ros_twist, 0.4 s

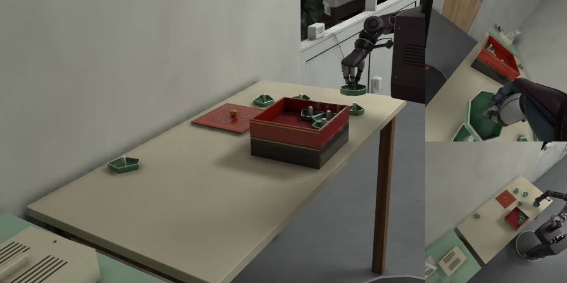R 401 -230 125, 1 5 -100, 15 99 5, 6, tips 13 30 105, 20 47 105, 5 49 105, -9 35 51, -18 34 46. Base. Camera -497 1273 673, 68 -62 -40, -70 -71 -8

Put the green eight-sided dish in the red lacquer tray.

twist: {linear: {x: -0.013, y: 0.275, z: 0.077}, angular: {x: -0.01, y: 0.01, z: 0.50}}
gripper: {position: 0.000}
thumb: {thumb_x: 0.000, thumb_y: 0.000, thumb_z: 0.000}
index: {index_x: 0.000, index_y: 0.000, index_z: 0.000}
middle: {middle_x: 0.000, middle_y: 0.000, middle_z: 0.000}
ring: {ring_x: 0.000, ring_y: 0.000, ring_z: 0.000}
little: {little_x: 0.000, little_y: 0.000, little_z: 0.000}
cmd_vel: {linear: {x: 0.000, y: 0.000}, angular: {z: 0.000}}
